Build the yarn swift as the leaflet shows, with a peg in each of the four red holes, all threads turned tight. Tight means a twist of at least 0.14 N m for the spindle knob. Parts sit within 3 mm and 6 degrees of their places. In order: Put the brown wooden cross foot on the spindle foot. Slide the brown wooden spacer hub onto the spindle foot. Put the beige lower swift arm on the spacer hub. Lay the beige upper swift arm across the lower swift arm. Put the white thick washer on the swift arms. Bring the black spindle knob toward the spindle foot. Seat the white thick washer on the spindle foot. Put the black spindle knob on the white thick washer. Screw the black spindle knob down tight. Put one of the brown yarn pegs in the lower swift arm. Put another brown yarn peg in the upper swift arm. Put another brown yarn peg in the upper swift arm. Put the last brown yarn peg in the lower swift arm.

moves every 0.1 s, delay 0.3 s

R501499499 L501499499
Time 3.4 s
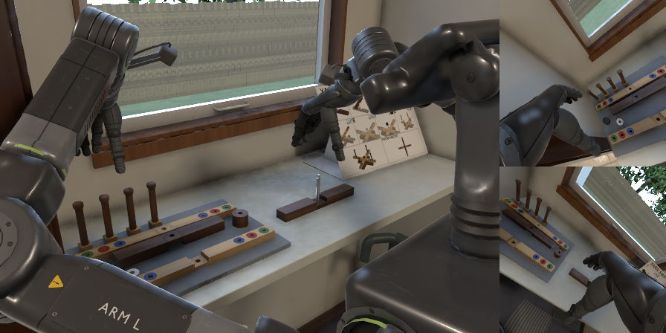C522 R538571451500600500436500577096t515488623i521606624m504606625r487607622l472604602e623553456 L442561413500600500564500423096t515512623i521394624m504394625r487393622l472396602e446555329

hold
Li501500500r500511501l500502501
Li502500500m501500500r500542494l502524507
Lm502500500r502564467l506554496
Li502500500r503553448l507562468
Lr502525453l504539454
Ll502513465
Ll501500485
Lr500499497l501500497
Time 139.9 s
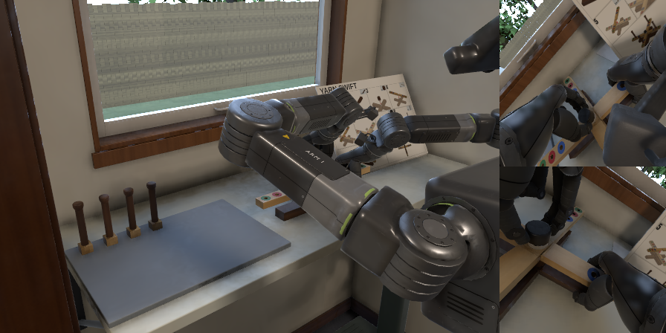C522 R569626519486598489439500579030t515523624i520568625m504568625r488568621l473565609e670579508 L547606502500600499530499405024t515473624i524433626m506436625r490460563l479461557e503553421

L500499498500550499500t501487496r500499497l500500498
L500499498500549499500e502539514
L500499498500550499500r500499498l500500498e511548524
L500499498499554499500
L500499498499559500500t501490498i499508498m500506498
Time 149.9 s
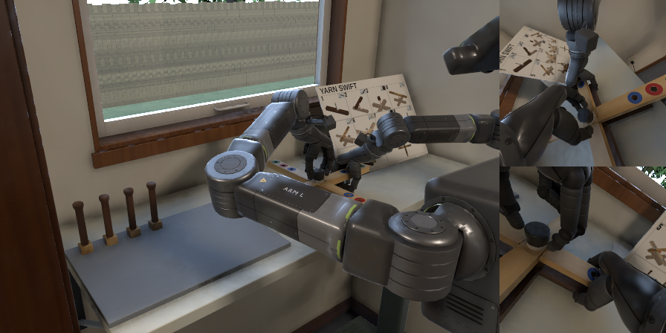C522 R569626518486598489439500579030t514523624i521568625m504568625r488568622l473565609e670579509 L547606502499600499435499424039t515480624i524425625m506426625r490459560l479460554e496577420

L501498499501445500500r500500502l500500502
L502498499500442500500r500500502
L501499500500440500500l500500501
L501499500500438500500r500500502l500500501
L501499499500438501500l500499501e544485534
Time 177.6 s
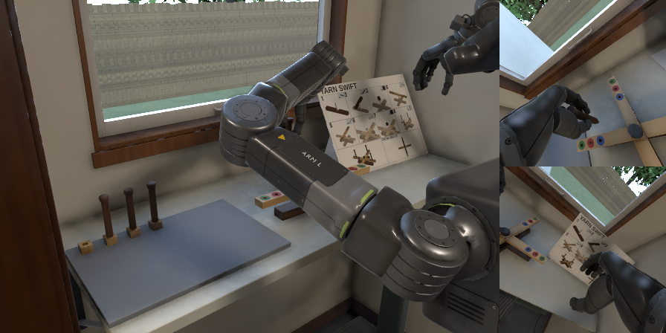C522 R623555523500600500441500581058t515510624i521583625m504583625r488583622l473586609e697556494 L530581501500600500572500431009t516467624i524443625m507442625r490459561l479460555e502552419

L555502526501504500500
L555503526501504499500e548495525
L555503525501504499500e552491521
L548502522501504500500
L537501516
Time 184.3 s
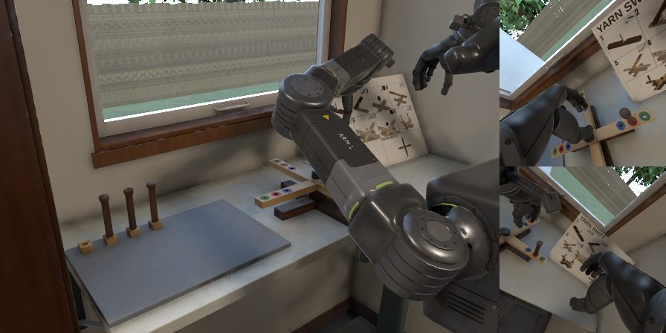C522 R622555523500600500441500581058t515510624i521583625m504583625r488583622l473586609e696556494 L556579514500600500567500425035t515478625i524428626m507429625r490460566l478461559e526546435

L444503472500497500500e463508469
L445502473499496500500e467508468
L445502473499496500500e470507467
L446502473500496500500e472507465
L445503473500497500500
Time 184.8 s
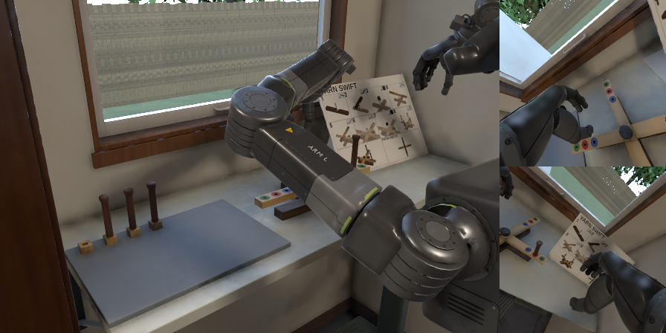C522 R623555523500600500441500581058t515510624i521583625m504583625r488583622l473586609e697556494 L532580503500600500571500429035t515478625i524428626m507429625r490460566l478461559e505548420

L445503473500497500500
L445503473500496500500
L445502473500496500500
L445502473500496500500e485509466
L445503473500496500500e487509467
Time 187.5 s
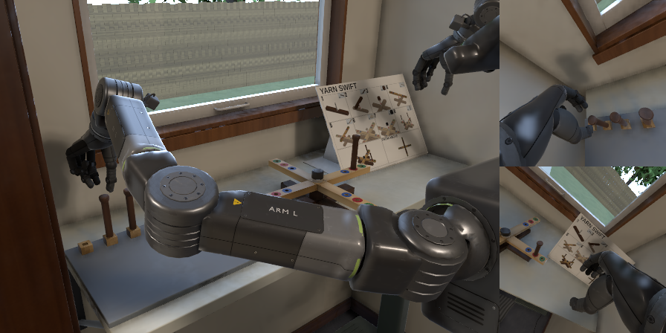C522 R622555523500600500441500581058t515510624i521583625m504583625r488583622l473586609e697556494 L423590452500600500586499448035t515478625i524428626m507429625r490460566l478461559e480565373

hold
hold
L501512499
L502526499t500496500i500503500m499503500
L502538499t500494500i500505500m499505500
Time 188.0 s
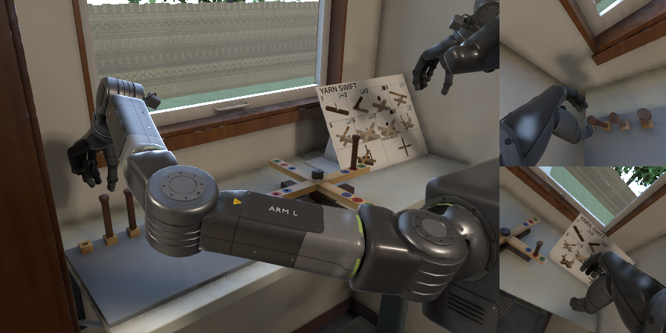C522 R622555523500600500441500581058t515510624i521583625m504583625r488583622l473586609e697556494 L424590453500600500586499448035t515478625i524428626m507429625r490460566l478461559e480565373

L501539499t500498500i500501500m499500500
L500533499t500494499i499503500m500502500r500500499l501500499
L501524499t500499500i500502500m500502500r500500501l501500500
L501512499t500495499i500503499r500500499
Li500502499r500500498l500500498
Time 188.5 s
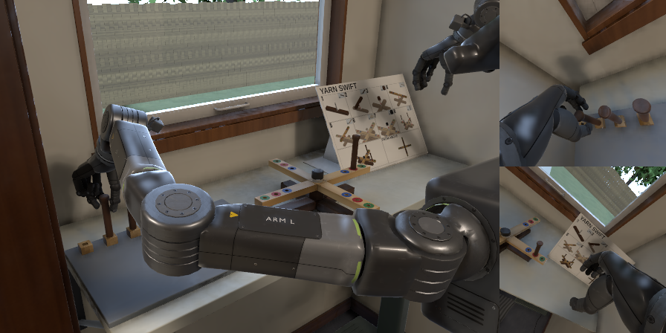C522 R622555523500600500441500581058t515510624i521583625m504583625r488583622l473586609e697556494 L424605453500600499586499448028t515474625i524431626m506431625r490460566l478461559e479571370

Lt500501500i500500501r500500501l500500501
Lt500500501i500501500m500502500l500500501
Lt500498500i500504500m500505500
Lt500496500i500506500
Lt500495500m500505500
Lt500496500i500505500m500505500
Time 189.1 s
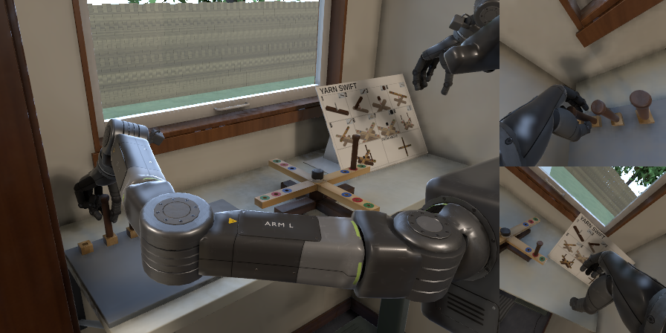C522 R622555523500600500441500581058t515510624i521583625m504583625r488583622l473586609e697556494 L424610452500600500586500448022t515471624i524434626m506434625r490460566l479461559e479573369

Lt500496500i500506500m500505500
Lt500501500i500506500m501500500
Li500506500
Lt500498499i500502499m500502499
Lt501492498i499502499m500504499r500500498l500500499
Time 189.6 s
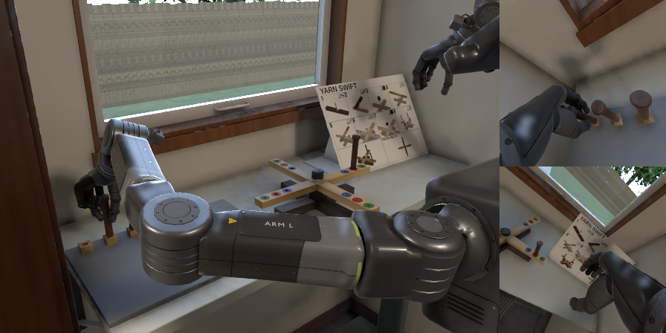C522 R622555523500600500441500581058t515510624i521583625m504583625r488583622l473586609e697556494 L424610452500600500586499448011t515467625i524442626m506441626r490460566l479461560e479573369

Lr500500497l500500497
hold
Lt500495499r500500497
Ll500499498
Lr500499498
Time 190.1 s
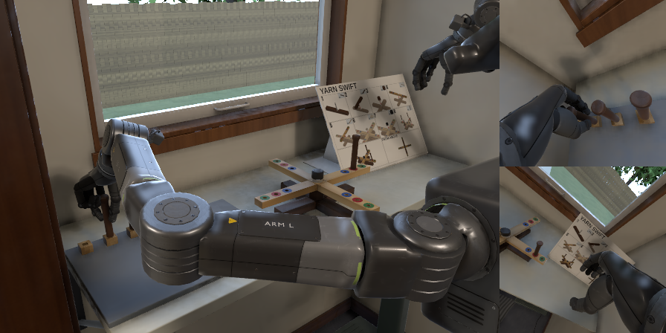C522 R622555523500600500441500581058t515510624i521583625m504583625r488583622l473586609e697556494 L424610452500600500586499448009t515467624i524445626m507441626r490460565l479461559e479573369

hold
L501495499
L501489499
L501479500e501491503
L501468500e502485505
L503457500
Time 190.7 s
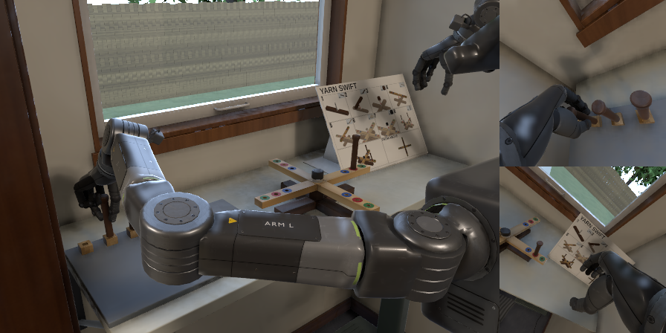C522 R622555523500600500441500581058t515510624i521583625m504583625r488583622l473586609e697556494 L424610452500600500586499448009t515467625i524445626m507441626r491459561l478460555e479573369

L506447500
L516447502
L530452504500502501500
L545467506500503501500
L554482507500504500500e502492491
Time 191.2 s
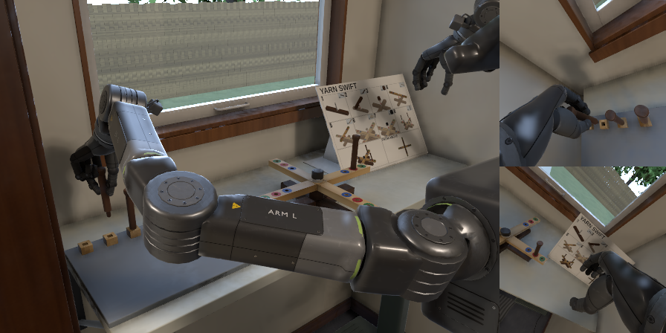C522 R622555523500600500441500581058t515510624i521583625m504583625r488583622l473586609e697556494 L425591452500600500586500448009t515467625i524445626m507441626r491459561l478460555e480567372

L558494508500504499500
L559499509500503499500
L560501509500503500500
L561502509500504500500
L561502508499504499500
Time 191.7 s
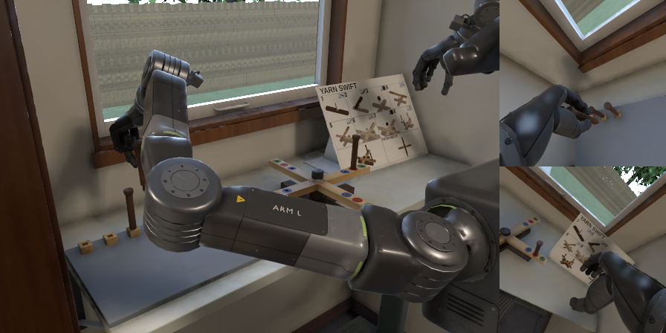C522 R622555523500600500441500581058t515510624i521583625m504583625r488583622l473586609e697556494 L448580456500600500583500444009t515467625i524445626m507441626r491459561l478460555e481561370

L561502509499504499500e502492509
L561502509500504499500
L561502509500504499500
L560502508500504499500m499504498r499500499
L560501509500504499500e507488526
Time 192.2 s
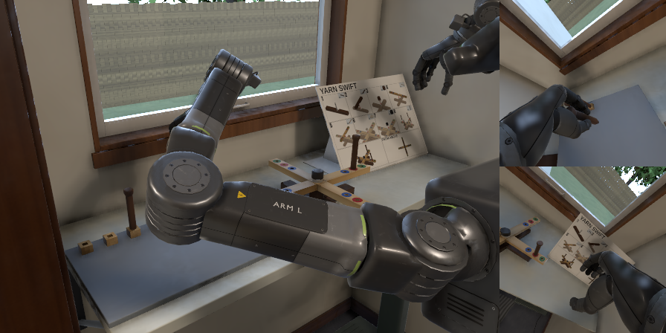C522 R622555523500600500441500581058t515510624i521583625m504583625r488583622l473586609e697556494 L477580461499600500579501439009t515467625i524445626m507441626r491459561l478460555e481560372

L559501508499504499500e509485527
L559501508500504500500e511484529
L560501508500503500500
L560501508500503500500
L559501508500504499500
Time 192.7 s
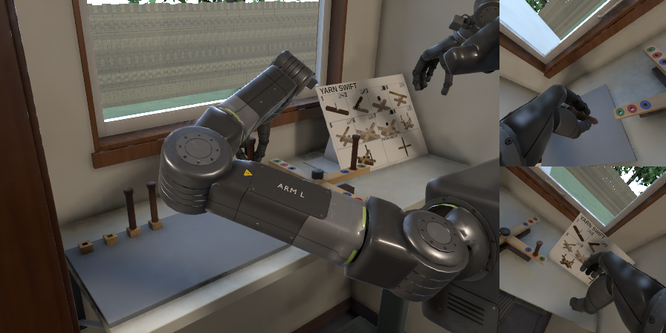C522 R622555523500600500441500581058t515510624i521583625m504583625r488583622l473586609e697556494 L507582465500600500575500434009t515467625i523445626m506441625r490459561l478460555e484555382

L560501508500504499500e523479534
L560502508500504499500e529472532
L559501508500504500500e533474533
L558501508500504500500e533482535
L557501508500504500500e535487536
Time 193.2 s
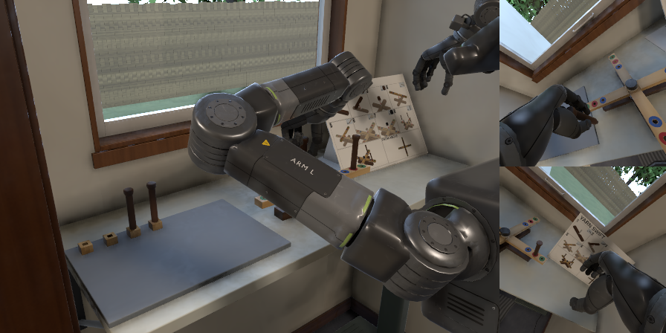C522 R622555523500600500441500581058t515510624i521583625m504583625r488583622l473586609e697556494 L536583470500600500571500430009t515467625i523445626m506441625r490459561l478460555e492547400

L551500507500503499500e533489531
L540501504500502499500
L524500502t499495499
L510499500
hold
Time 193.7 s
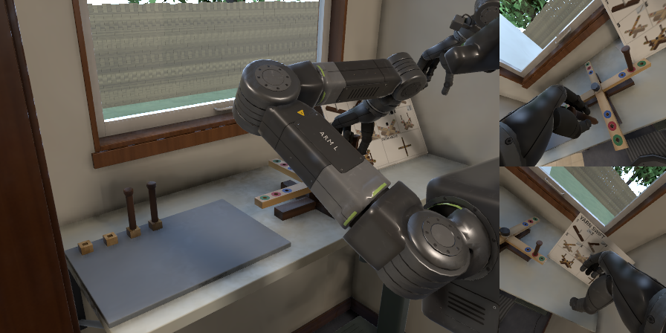C522 R623555524500600500441500581058t515510624i521583625m504583625r488583622l473586609e697556494 L563584474500600500567500426009t515467625i523445626m506441625r490459561l478460555e509537416

hold
L500499498500501500500
hold
hold
hold
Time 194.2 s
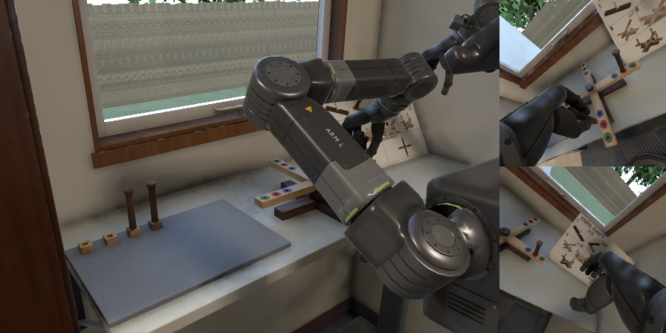C522 R622555523500600500441500581058t515510624i521583625m504583625r488583622l473586609e697556494 L568584475500600500567500425009t515467625i523445626m506441625r490459561l478460555e514536420

hold
L498499498
hold
L498499498
hold
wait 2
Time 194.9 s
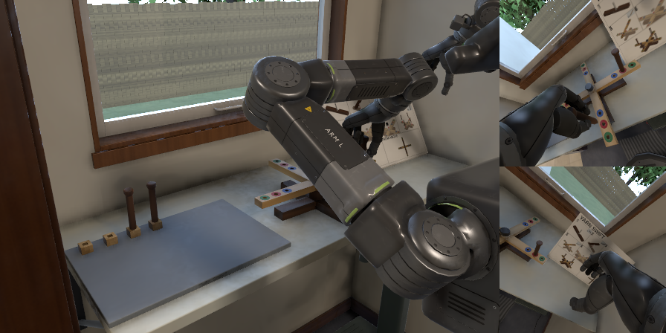C522 R623555523500600500441500581058t515510624i521583625m504583625r488583622l473586609e697556494 L568584474500600500566500425009t515467625i523445626m506441625r490459561l478460555e513536420

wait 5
L500508499
L501517499
L501523499
L501521499
L501517499
L500514499
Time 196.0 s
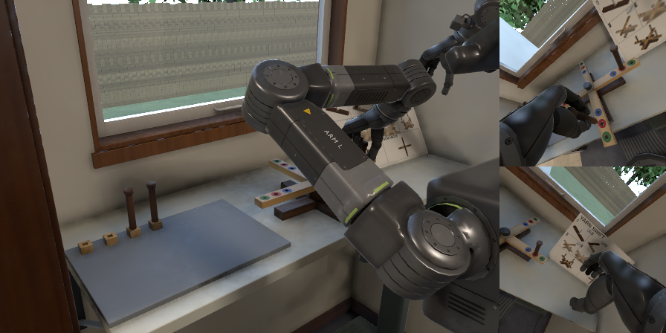C522 R623555523500600500441500581058t515510624i521583625m504583625r488583622l473586609e697556494 L568588474500600499566500425009t515467625i523445626m506441625r490459561l478460555e513538420

L499510499
L499509498
L500505498
hold
hold
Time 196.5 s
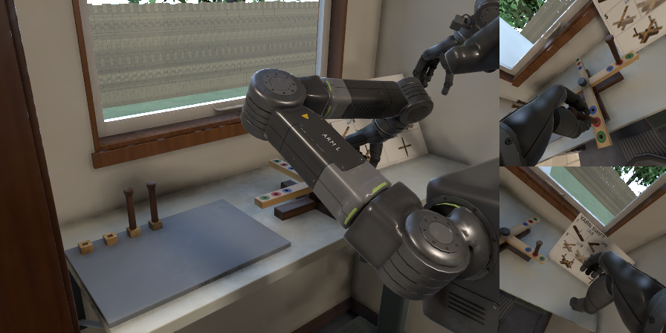C522 R623555523500600500441500581058t515510624i521583625m504583625r488583622l473586609e697556494 L568596475500600499566500425009t515467625i523445626m506441625r490459561l478460555e512542423

hold
L499503499
L499506499t499496499i500501500m500503499
L500506499t500499500i500501500m500501500
L500502498t500501500i500499500m500499500
Lt500501500i500498500m500499500
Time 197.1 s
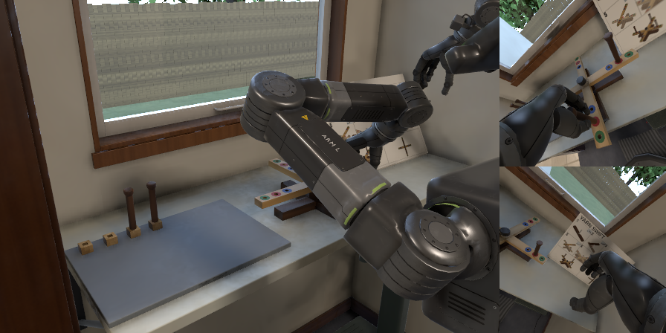C522 R623555523500600500441500581058t515510624i521583625m504583625r488583622l473586609e697556494 L568598475500600500566500425009t515467625i523445626m506441625r490459561l478460555e512542423

Lt500502500i500497500m500498500
Lt500503500i500497500m500497500
Lt500505500i500493500m500494500r500500501l500500501
Lt500509500i500488500m500490500r500500502l500500502
Lt501506500m500493500
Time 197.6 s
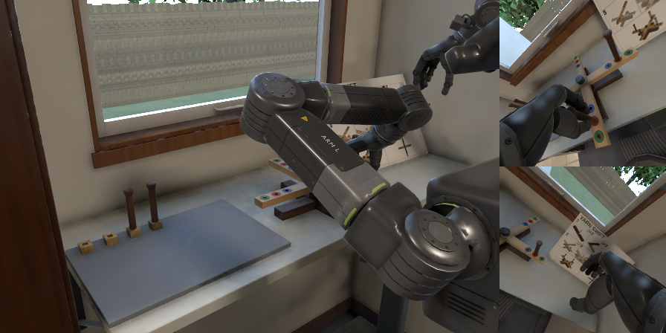C522 R623555523500600500441500581058t515510624i521583625m504583625r488583622l473586609e697556494 L568599475500600500566500425013t514469625i524443626m506439626r490459561l478460555e512543424

Lr500500502l500500502
Lt500500499r500500502
Lr500500502
Lr500500502
Ll501501501
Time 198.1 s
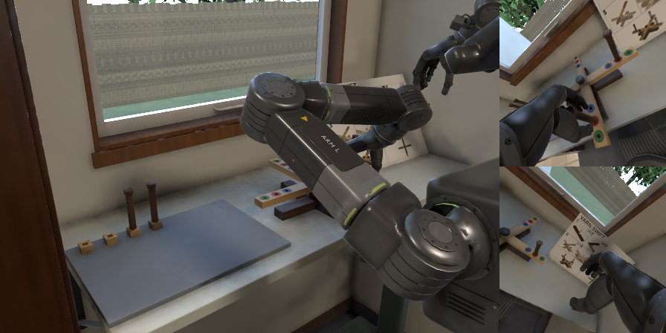C522 R623555523500600500441500581058t515510624i521583625m504583625r488583622l473586609e697556494 L568599475500600500566500425031t515476625i524430626m506430626r490459564l478460558e512543424

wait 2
L500486499e503491496
L500471499l500500501
L499454499
L495448497t500502500i500498499m500498499e504475482
L478458496500499500500e492481475
L459475494500498500500i500498500m500498500e477495470
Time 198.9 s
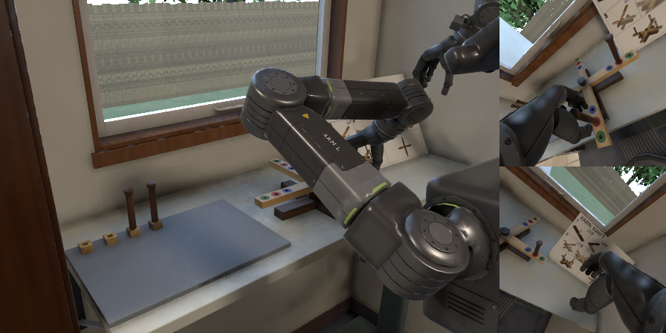C522 R623555524500600500441500581058t515510624i521583625m504583625r488583622l473586609e697556494 L568595475500600500566500425031t515476624i524430626m506430626r490459566l478461559e513540422

L445492493500497500500e466509469
L439501492501497500500e464516467
L440505492500497500500e466518467
L440505492500497500500e469520466
L441504492500497500500e473519466
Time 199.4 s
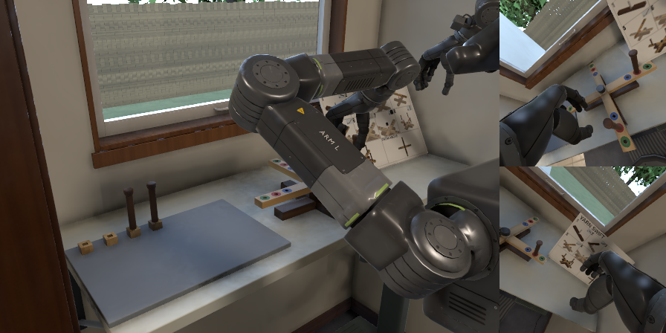C522 R623555523500600500441500581058t515510624i521583625m504583625r488583622l473586609e697556494 L555579473500600500568500426035t515478624i524428625m506428625r490459566l478461560e506535410

L441505492500497501500e476520467
L440505492501497501500e479519466
L440506492500497500500e482519467
L440505492500497500500
L440505493500497500500
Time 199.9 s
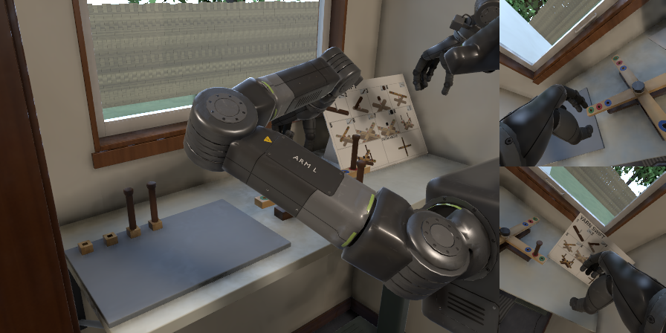C522 R623555523500600500441500581058t515510624i521583625m504583625r488583622l473586609e697556494 L525581470500600500571500430035t515478624i524428626m506428625r490459566l478461560e491545393

L441505493501497501500
L440505492501497501500
L440505492500497501500e494512479
L441505492500497500500e496509483
L440504493500497500500
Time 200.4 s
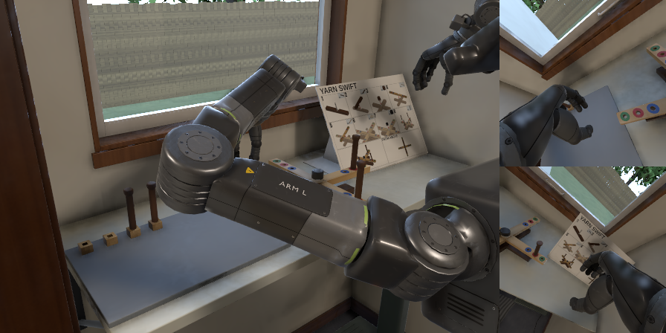C522 R622555523500600500441500581058t515510624i521583625m504583625r488583622l473586609e697556494 L499584467501600500574499433035t515478624i524428626m506428625r490459566l478461560e484554379

L441505492501497500500
L441505493501497501500
L441505492501497501500
L442504493500497501500e499505503
L445504493500497501500e500501505
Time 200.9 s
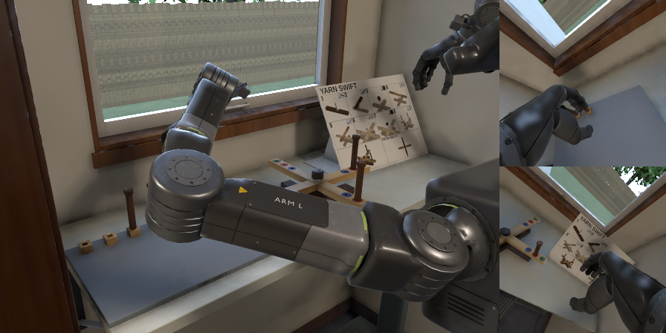C522 R622555523500600500441500581058t515510624i521583625m504583625r488583622l473586609e697556494 L469587464501600499577499436035t515478624i524428626m506428625r490459566l478461560e481560372

L456503495500497501500
L468502496
L484501498
L494499499
hold
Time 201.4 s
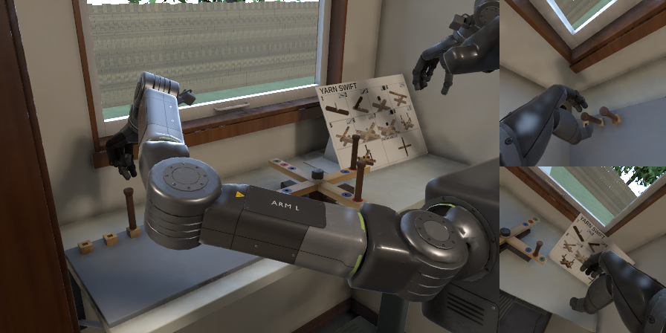C522 R622555523500600500441500581058t515510624i521583625m504583625r488583622l473586609e697556494 L439590461500600499581499441035t515478624i524428626m506428625r490459566l478461560e481562373

hold
hold
hold
hold
L502498500
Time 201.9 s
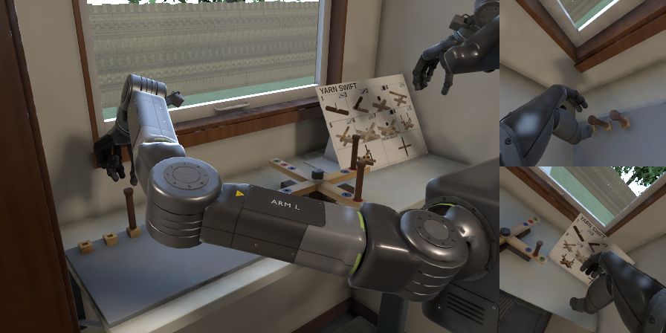C522 R622555523500600500441500581058t515510624i521583625m504583625r488583622l473586609e697556494 L434591460500600500581500441035t515478624i524428626m506428625r490459566l478461560e481563374

hold
L502498500
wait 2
L501512499
L501526498t500497500i500504500m500503500
L500538498t500495500i500506500m500505500
L500539499m500505500
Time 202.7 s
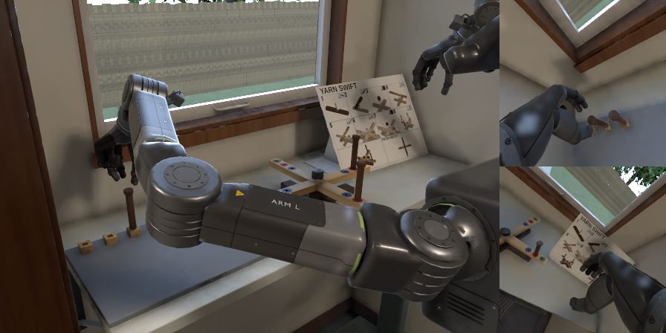C522 R622555523500600500441500581058t515510624i521583625m504583625r488583622l473586609e697556494 L435590461500600500581500441035t515478624i524428626m506428625r490459566l478461560e481562374

L501534499i500502499m500502499l501500499
L501523499t501496499i500502499m500502499r500500498l501500498
L501511499t500501500i500501500m500501500r500501500l501500500
Lt500498500i500502500m500502500r500500499l500500499
Lt500499500r500500498l500500498
